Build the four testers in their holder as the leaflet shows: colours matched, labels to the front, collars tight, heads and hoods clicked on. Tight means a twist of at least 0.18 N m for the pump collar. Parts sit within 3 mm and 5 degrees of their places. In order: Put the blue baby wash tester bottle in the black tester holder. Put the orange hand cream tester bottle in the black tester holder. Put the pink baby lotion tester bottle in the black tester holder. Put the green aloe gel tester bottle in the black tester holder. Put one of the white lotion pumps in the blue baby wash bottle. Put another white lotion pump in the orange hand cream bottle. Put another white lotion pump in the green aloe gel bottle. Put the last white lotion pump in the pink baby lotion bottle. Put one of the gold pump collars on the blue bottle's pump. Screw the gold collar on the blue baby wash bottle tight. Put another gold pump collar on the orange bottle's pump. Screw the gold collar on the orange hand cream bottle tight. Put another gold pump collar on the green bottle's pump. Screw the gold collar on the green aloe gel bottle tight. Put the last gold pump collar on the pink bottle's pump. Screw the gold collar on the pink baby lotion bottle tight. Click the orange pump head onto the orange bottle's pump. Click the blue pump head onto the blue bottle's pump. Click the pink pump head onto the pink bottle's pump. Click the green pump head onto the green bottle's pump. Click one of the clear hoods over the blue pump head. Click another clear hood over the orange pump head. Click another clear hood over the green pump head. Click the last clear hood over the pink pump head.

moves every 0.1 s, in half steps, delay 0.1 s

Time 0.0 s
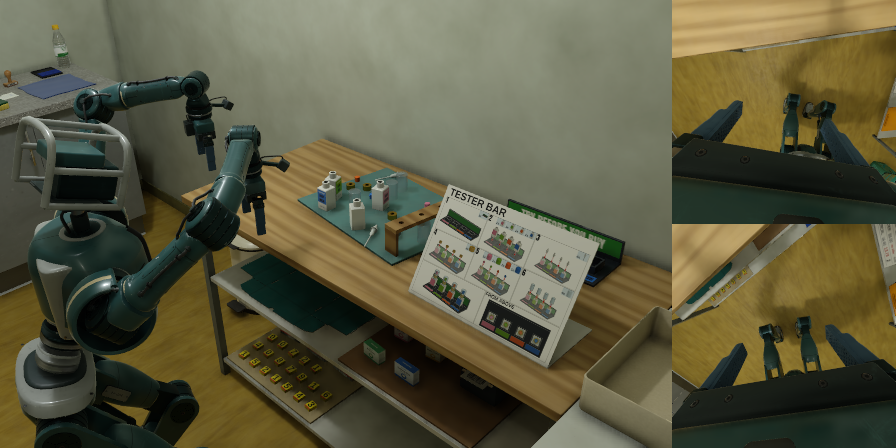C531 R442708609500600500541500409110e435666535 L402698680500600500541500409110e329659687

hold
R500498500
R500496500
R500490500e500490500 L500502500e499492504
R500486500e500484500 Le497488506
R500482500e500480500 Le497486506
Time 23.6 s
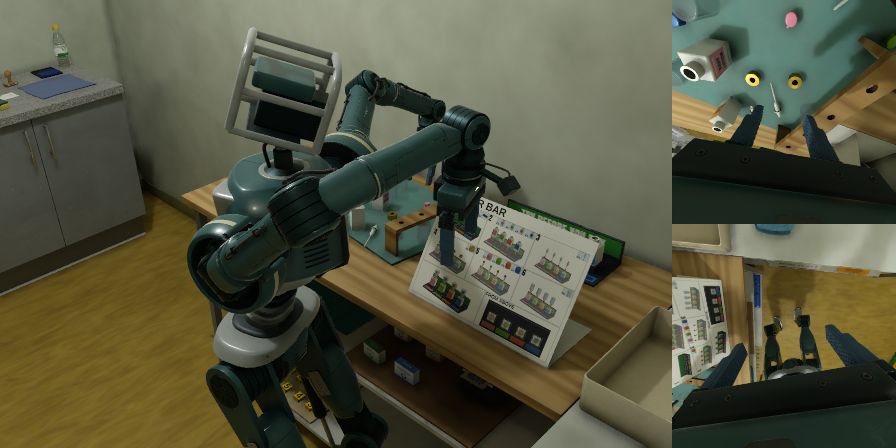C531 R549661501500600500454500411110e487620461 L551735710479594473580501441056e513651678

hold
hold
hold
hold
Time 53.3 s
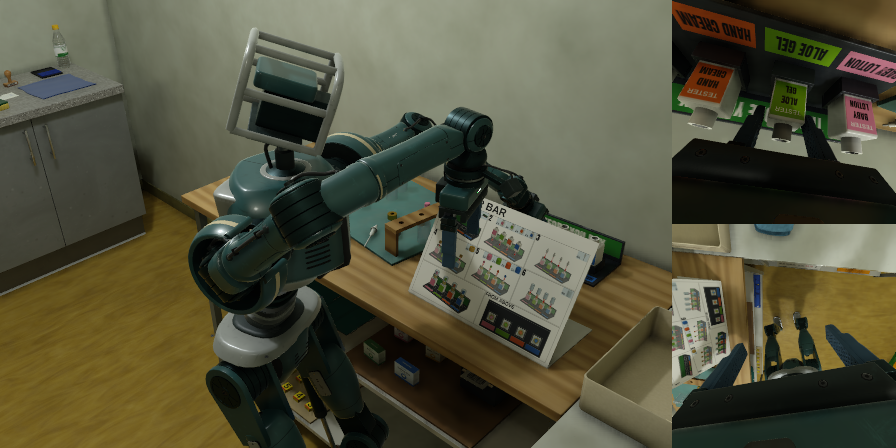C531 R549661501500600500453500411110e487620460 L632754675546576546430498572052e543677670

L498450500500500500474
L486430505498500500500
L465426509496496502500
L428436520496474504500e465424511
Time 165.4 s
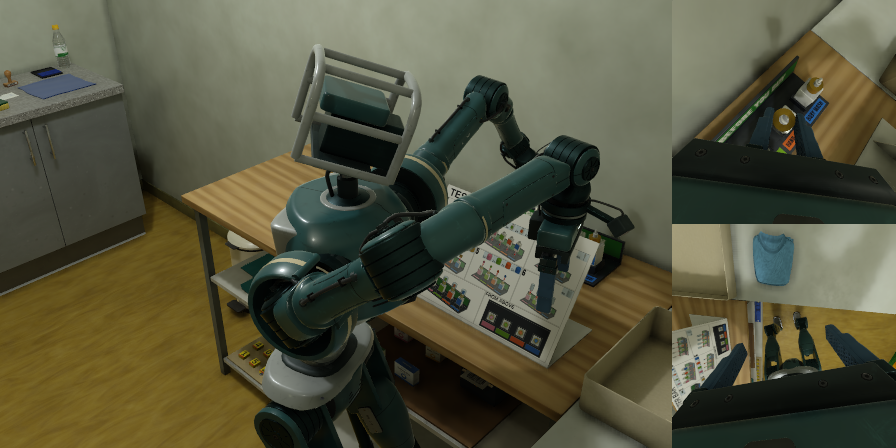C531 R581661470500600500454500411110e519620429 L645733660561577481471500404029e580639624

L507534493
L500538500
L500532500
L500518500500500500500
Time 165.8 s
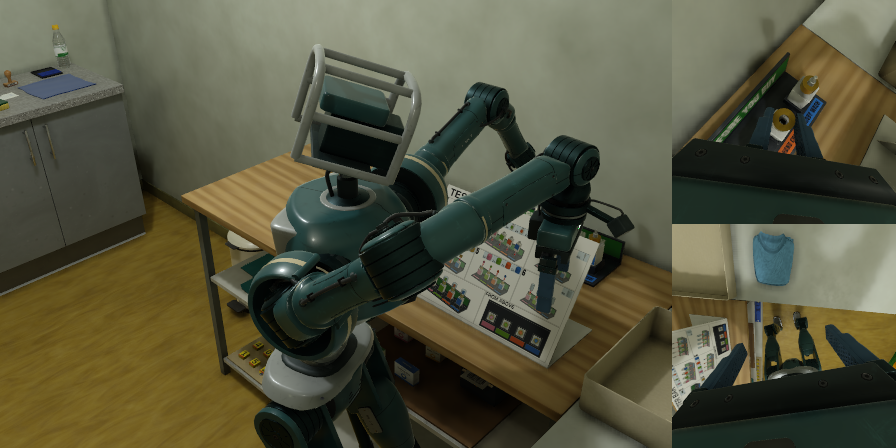C531 R581661470500600500454500411110e519620429 L647739657560577479466500406029e581644626

hold
hold
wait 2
L500502500
hold
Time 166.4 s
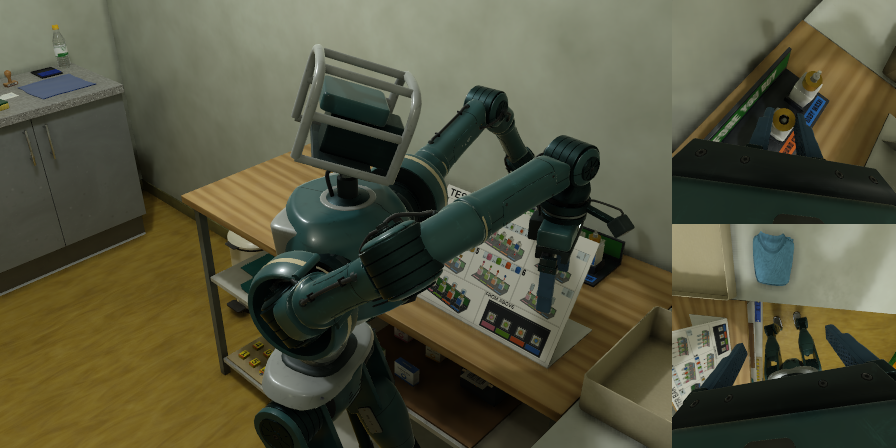C531 R581661470500600500454500411110e519620429 L647742657560577479466500406029e581645627

L498504500
L498506500
L500506500
L500506500
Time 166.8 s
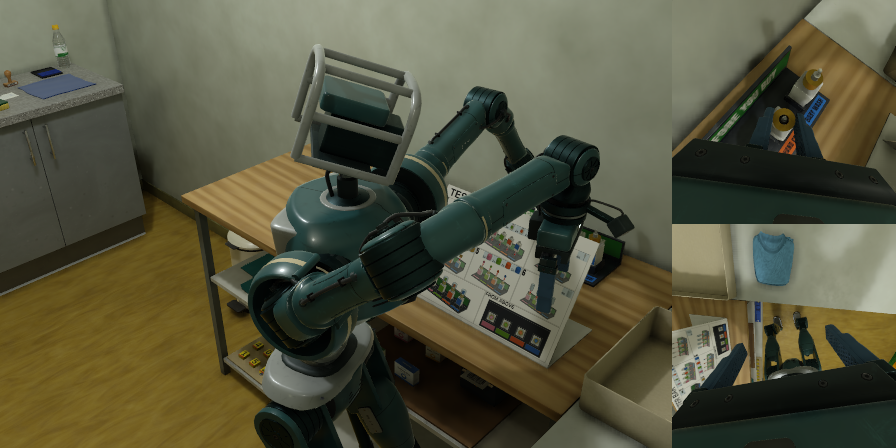C531 R581661470500600500454500411110e519620429 L647742657560577479466500406029e581646628

L500506500
L500506500
L500504500
hold
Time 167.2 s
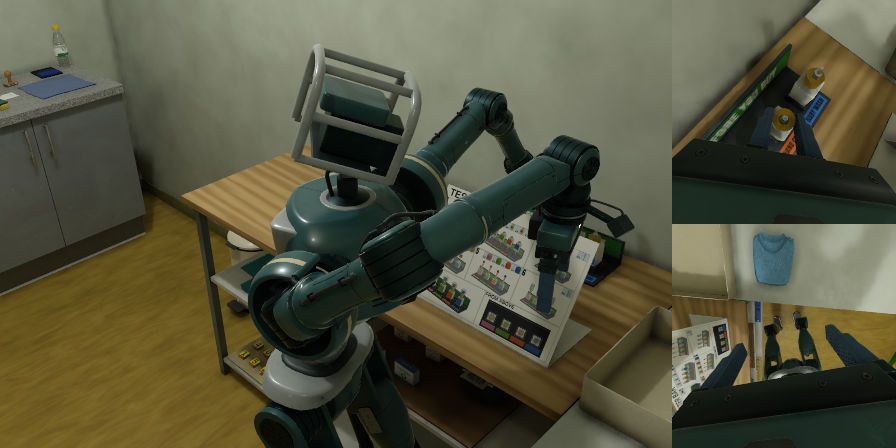C531 R581661470500600500454500411110e519620429 L647744657560577479466500406029e581647628

hold
L500504500
L500508500500502500500
L500506500500516500500
L500502498500532500500
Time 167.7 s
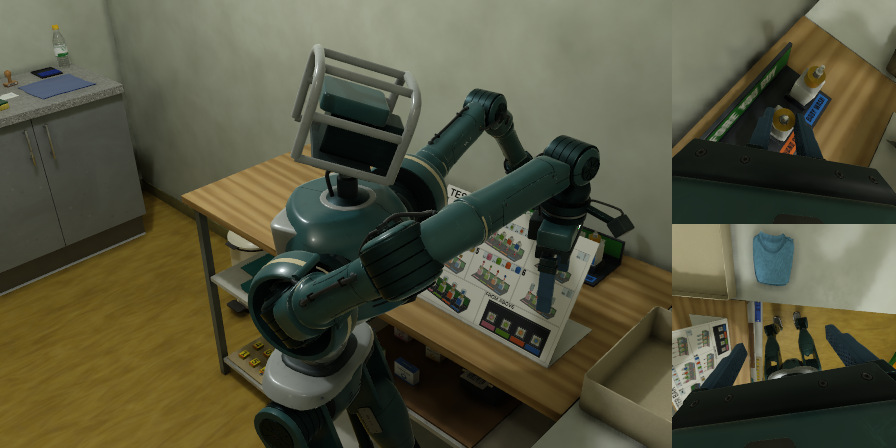C531 R581661470500600500454500411110e519620429 L647745657560577478466500406029e581648628

L500502498500544500500
L500504496500550500500
L500504496500548500500
L498504498498540500512
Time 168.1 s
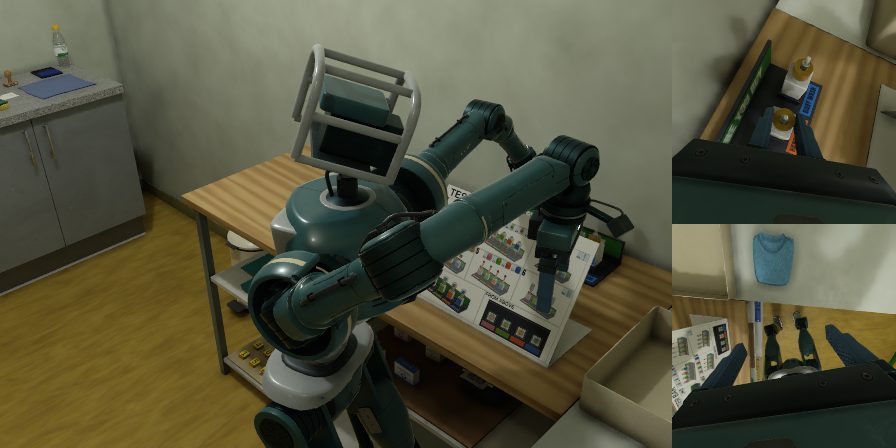C531 R581661470500600500454500411110e519620429 L646745656550578461439500421029e581656631

L498504500498522500500
hold
hold
L502498500504498502500
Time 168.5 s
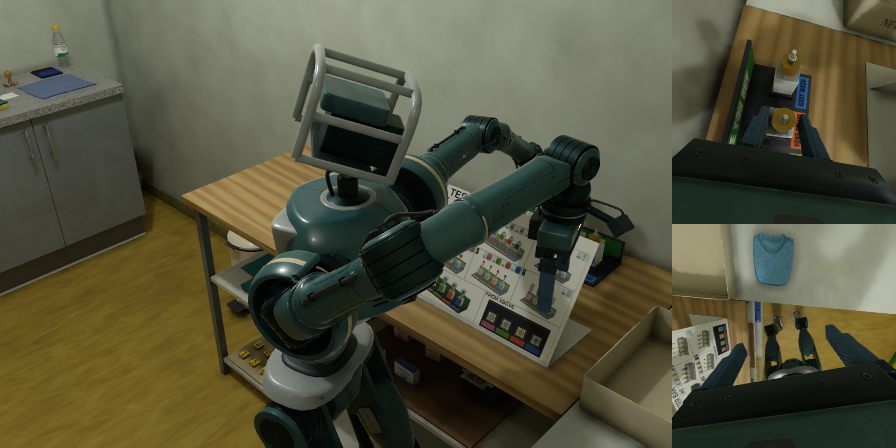C531 R581661470500600500454500411110e519620429 L646745656542577452425499433041e580665634

L502502500519490518500
L500500502535480535500
L498498504540474544500
L496502506540474546500e572470408
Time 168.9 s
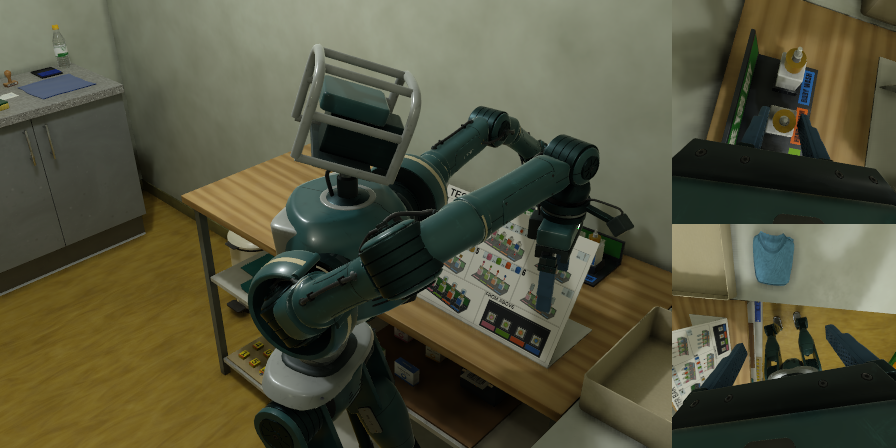C531 R581661470500600500454500411110e519620429 L646745656534588467431499428041e585656627

L496506506534478545500
L498506502528478545500e552528434
L498504500519458536500e525524468
L500504500509422517500e507510493
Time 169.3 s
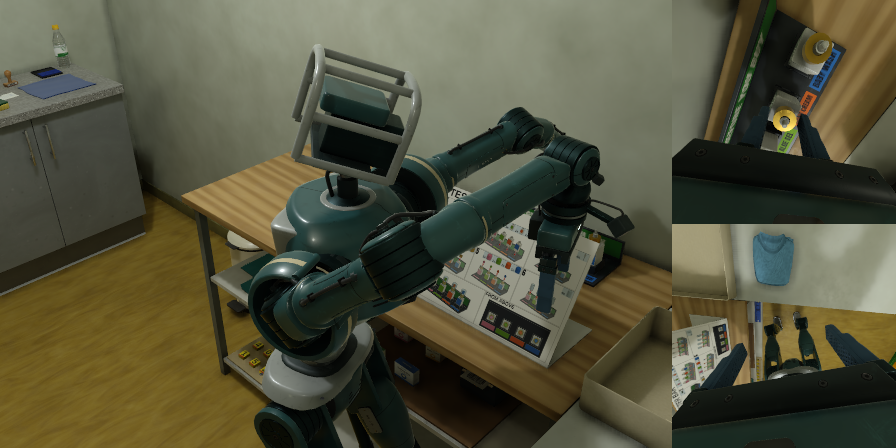C531 R581661470500600500454500411110e519620429 L646745658510599494443500418041e598655610

L500502502502396504500e498504504
L500502500500386500500e498500502
L500500500500386500500e498498500
L500500500500386500500e498500502
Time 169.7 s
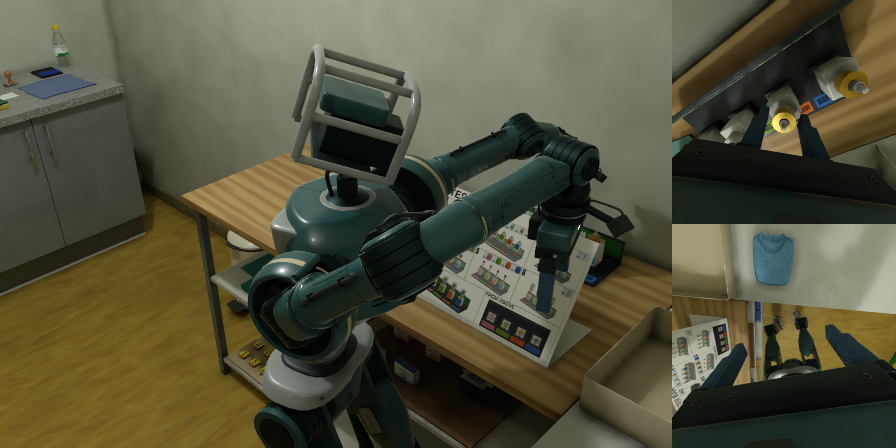C531 R581661470500600500454500411110e519620429 L646746658499600502512502401041e599657609

L500500500500388500500e498500504
L500500500500386500500e500500500
L500500500500386500500e500502504
L500500500500386500500
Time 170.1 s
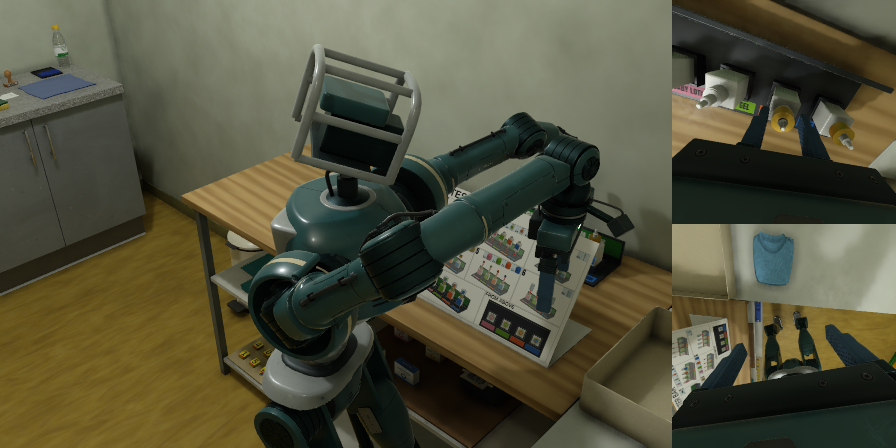C531 R581661470500600500454500411110e519620429 L646746657499600501583502444041e599657609

L500500500500386500500e500500500
L500500500500388500500e497498506
L500500500500386500500e498498502
L500500502500386500500e500502502
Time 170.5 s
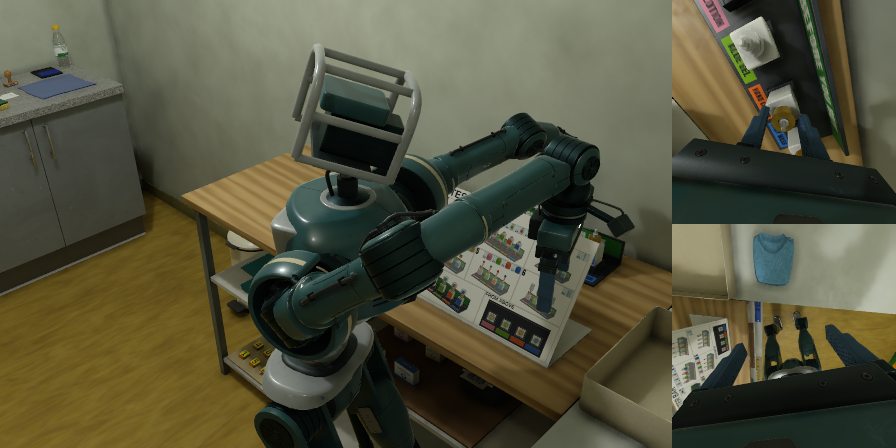C531 R581661470500600500454500411110e519620429 L646746658499600501597501525041e599657609

L500500500500394500500
L500500500500410500500e498498502
L500500500500436500500
L500500500500470500500
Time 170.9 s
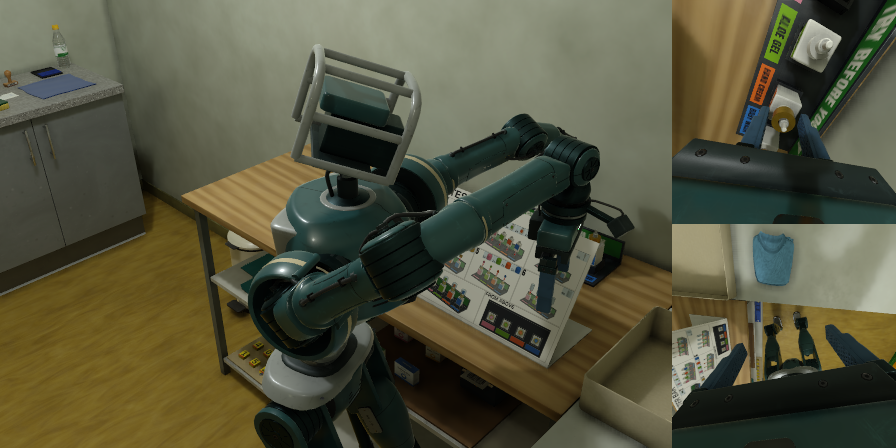C531 R581661470500600500454500411110e519620429 L646746658499600501551500586041e599657609

hold
L500500500500500500500
hold
hold
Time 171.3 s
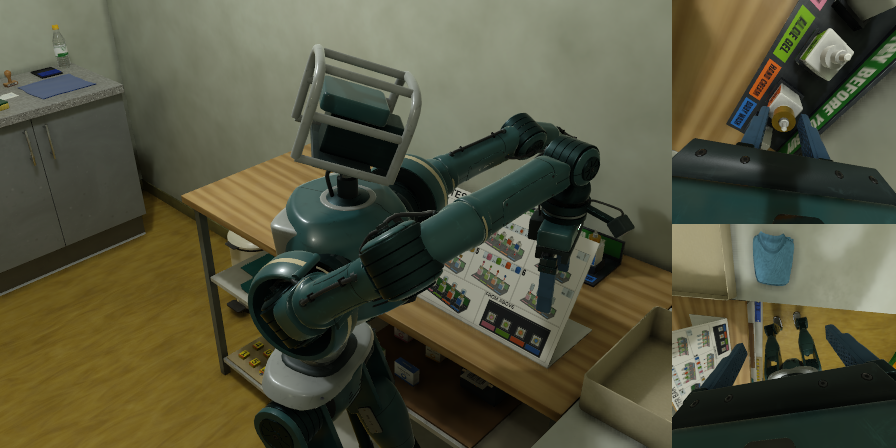C531 R581661470500600500454500411110e519620429 L646746658499600500539500592041e599657609

L500500500500500500460
hold
hold
hold
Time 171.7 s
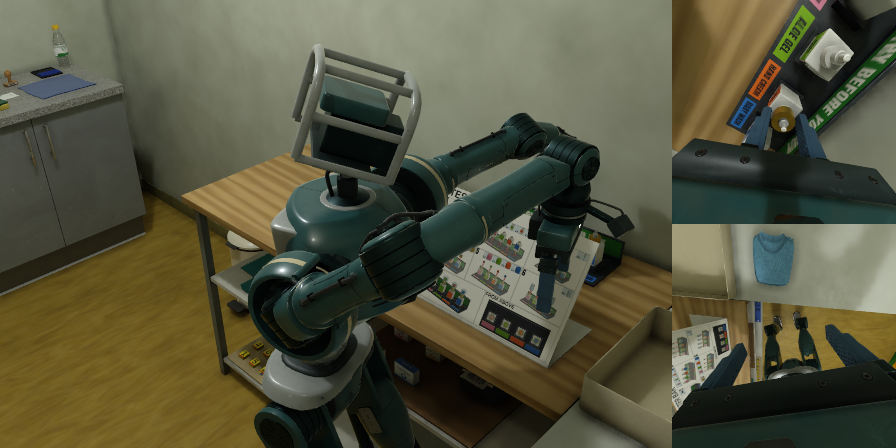C531 R581661470500600500454500411110e519620429 L646746658499600500539500592030e599657609

hold
hold
L500500500500506500500
L500500500500530500500
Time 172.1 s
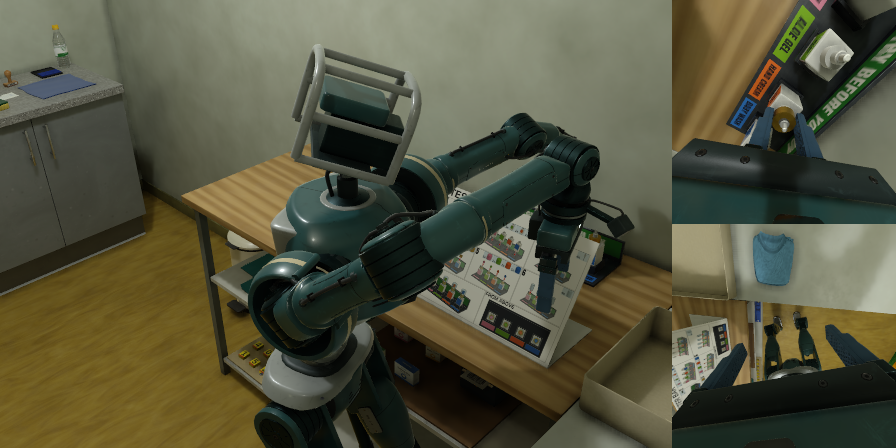C531 R581661470500600500454500411110e519620429 L646746658499600500539500592029e599657609

L500500500500560500500
L500500500500584500500
L500500500500598500500e500500502
L500500500500604500500
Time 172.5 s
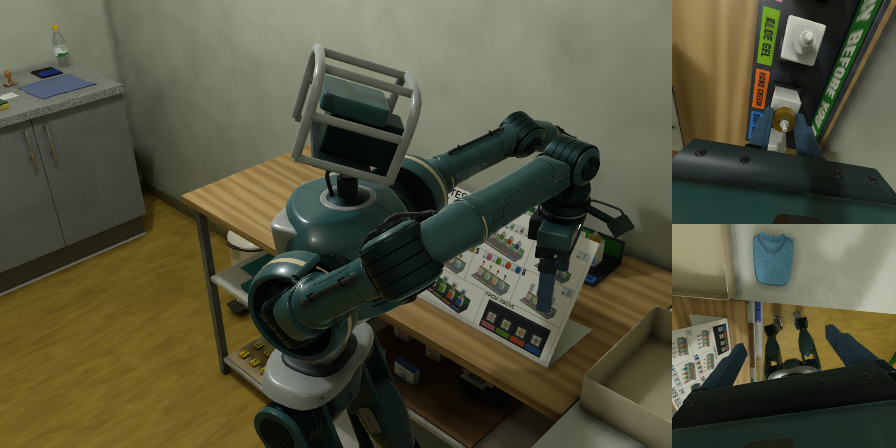C531 R581661470500600500454500411110e519620429 L646746658499600501578500562029e598656611

L500500498500604500500e504502496
L500500498498604500500
L500500500498604500500e500502496
L500500500498604500500
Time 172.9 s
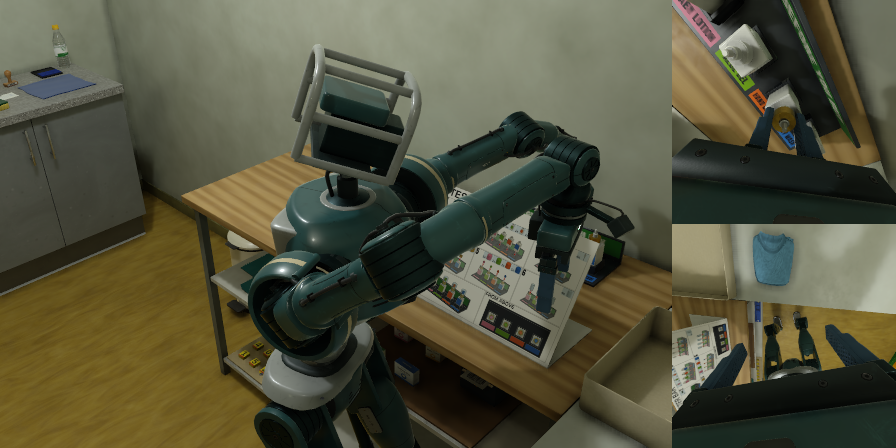C531 R581661470500600500454500411110e519620429 L646746658499600501599501489029e598656610

L502500500500606500500e500502500
L500500498500606498500
L500500498500604498500e500496502
L500500500500604500500e503500494
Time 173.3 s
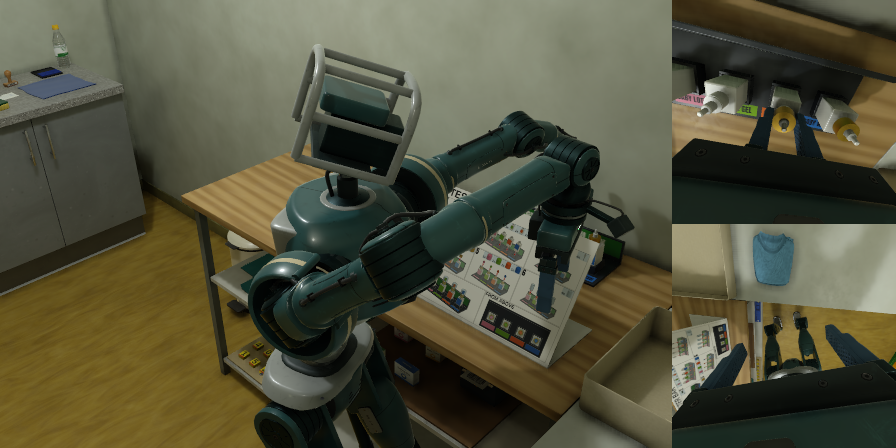C531 R581661470500600500454500411110e519620429 L645746658499600501562502422029e598656611

L502500500500604500500e502502496
L502500500498604500500e498502498
L500502500498604498500e500500498
L500500498500606498500
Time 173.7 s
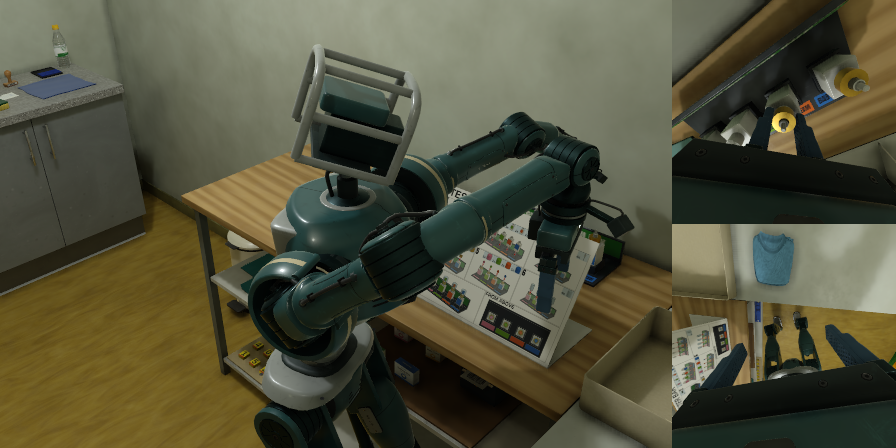C531 R581661470500600500454500411110e519620429 L646746658499600501489501401029e598657610

L500500498500606500500e500498500
L500500500500604500500
L500500500500604500500e500500500
L500500500500606500500e502502496
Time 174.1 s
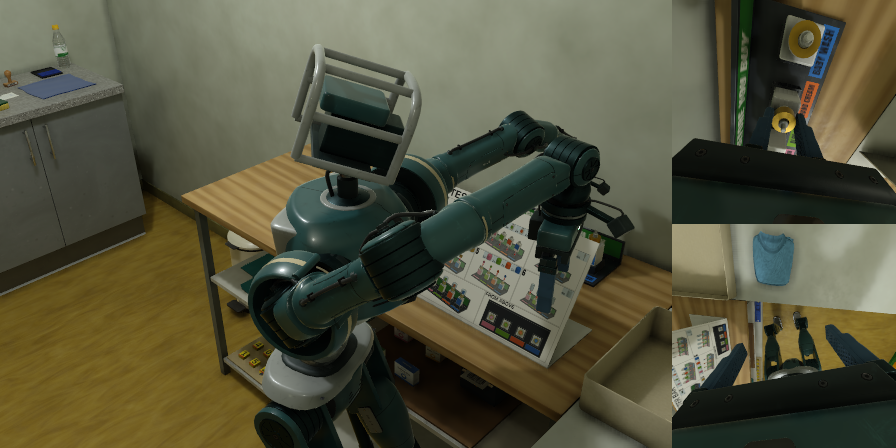C531 R581662470500600500454500411110e519620429 L646746658499600501428500431029e598656610

L500500500500602500500
L500500500500592500500e495496508
L500500500498576498512
L500500500498544498500
